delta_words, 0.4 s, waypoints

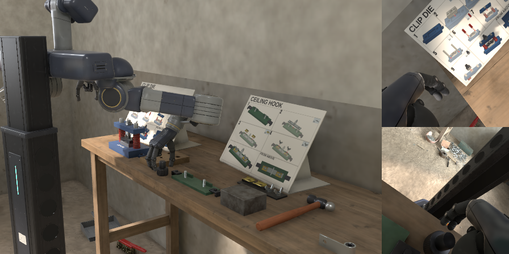R -107 489 1510, 0 100 0, -82 0 -57, 57, tips 15 11 124, 24 83 125, 6 83 126, -10 40 66, -22 39 60. L -510 323 2073, 0 100 0, -91 0 -42, 70, tips 15 -4 125, 24 -89 126, 7 -89 126, -10 -40 66, -22 -39 59. Base. Camera 526, 0 22 98, 100 0 0

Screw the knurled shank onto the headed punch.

R down 14 tipaway 0 open 1t500500500i500500500m500500500r500500500l500500500 L right 0 open 1t500500500i500499500m500500500r500500500l501500499 B500500500
